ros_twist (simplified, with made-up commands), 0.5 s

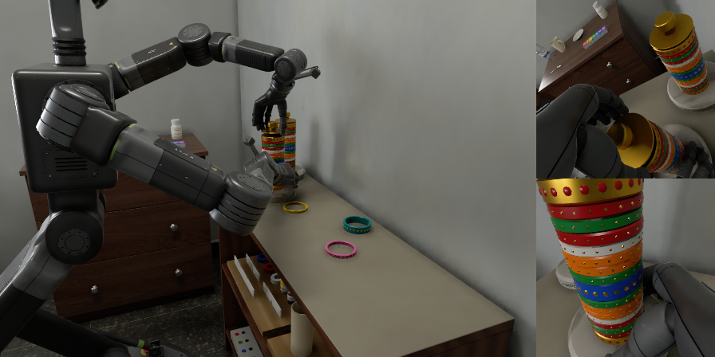R 525 105 46, -1 70 -71, 97 17 15, 96, tips 17 -11 123, 21 105 124, 4 105 125, -12 105 121, -28 102 104. L 532 118 218, -1 0 -100, 23 -97 0, 73, tips 15 -3 124, 21 -90 125, 4 -91 125, -12 -91 122, -28 -93 108. Base. Camera 119 -982 475, 32 89 -34, 94 -34 -1

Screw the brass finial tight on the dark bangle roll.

right_twist: {linear: {x: 0.000, y: 0.000, z: 0.000}, angular: {x: 0.00, y: 0.00, z: 0.00}}
right_gripper: {position: 0.086}
right_thumb: {thumb_x: 0.000, thumb_y: 0.000, thumb_z: 0.000}
right_index: {index_x: 0.000, index_y: 0.000, index_z: 0.000}
right_middle: {middle_x: 0.000, middle_y: 0.000, middle_z: 0.000}
right_ring: {ring_x: 0.000, ring_y: 0.000, ring_z: 0.000}
right_little: {little_x: 0.000, little_y: 0.000, little_z: 0.000}
left_twist: {linear: {x: 0.001, y: 0.000, z: -0.001}, angular: {x: 0.00, y: 0.00, z: 0.00}}
left_gripper: {position: 0.050}
left_thumb: {thumb_x: 0.001, thumb_y: -0.038, thumb_z: -0.002}
left_index: {index_x: 0.000, index_y: 0.022, index_z: 0.000}
left_middle: {middle_x: 0.000, middle_y: 0.009, middle_z: -0.002}
left_ring: {ring_x: 0.000, ring_y: 0.012, ring_z: 0.000}
left_little: {little_x: 0.000, little_y: 0.013, little_z: 0.001}
cmd_vel: {linear: {x: 0.000, y: 0.000}, angular: {z: 0.000}}
